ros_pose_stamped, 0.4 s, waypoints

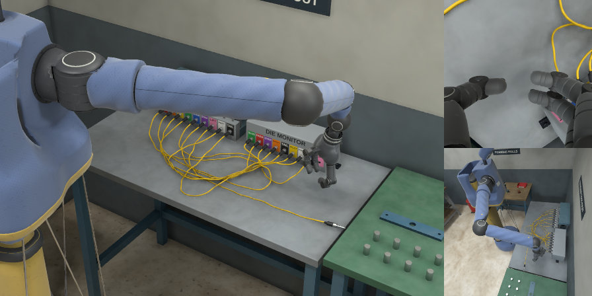R 642 -736 68, 9 24 -97, 65 72 24, 32, tips 0 -28 158, 15 26 160, -15 26 160. Base. Camera -1209 -1219 1414, 76 35 -55, 41 -91 0
pose: {position: {x: 0.6421, y: -0.7363, z: 0.0685}, orientation: {x: 0.348, y: 0.929, z: 0.129, w: 0.002}}
gripper: {position: 0.0318}
thumb: {thumb_x: 0.0000, thumb_y: -0.0279, thumb_z: 0.1585}
index: {index_x: 0.0152, index_y: 0.0263, index_z: 0.1603}
middle: {middle_x: -0.0152, middle_y: 0.0264, middle_z: 0.1600}
base: {forward: 0.0000, left: 0.0000, turn_left: 0.000}

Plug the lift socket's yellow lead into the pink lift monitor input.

pose: {position: {x: 0.5486, y: -0.7951, z: 0.0665}, orientation: {x: 0.594, y: 0.803, z: 0.047, w: -0.005}}
gripper: {position: 0.0319}
index: {index_x: 0.0152, index_y: 0.0269, index_z: 0.1604}
middle: {middle_x: -0.0152, middle_y: 0.0263, middle_z: 0.1600}
